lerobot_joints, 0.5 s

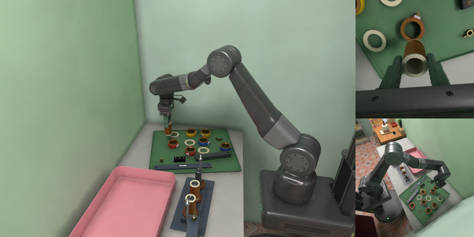R joints 21 54 56 0 71 -20, 635 -293 143, 0 0 -100, 2 100 0, 38. Torso joints 431. Base. Camera 313 817 795, 21 -86 -48, -97 -22 -3
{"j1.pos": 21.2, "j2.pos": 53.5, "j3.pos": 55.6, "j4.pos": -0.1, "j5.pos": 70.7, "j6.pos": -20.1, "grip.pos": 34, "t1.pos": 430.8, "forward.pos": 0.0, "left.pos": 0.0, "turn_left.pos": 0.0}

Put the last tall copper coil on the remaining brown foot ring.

{"j1.pos": 14.5, "j2.pos": 38.6, "j3.pos": 74.2, "j4.pos": 0.0, "j5.pos": 67.4, "j6.pos": -13.4, "grip.pos": 25, "t1.pos": 430.8, "forward.pos": 0.0, "left.pos": 0.0, "turn_left.pos": 0.0}
